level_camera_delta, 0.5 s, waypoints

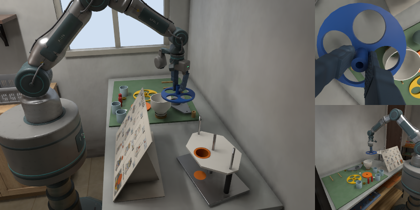R 86 491 1045, 0 100 0, -76 0 65, 23. Base. Camera 733, -1 49 87, 100 1 0

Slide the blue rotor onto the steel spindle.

R577460311500532500477 B500500500
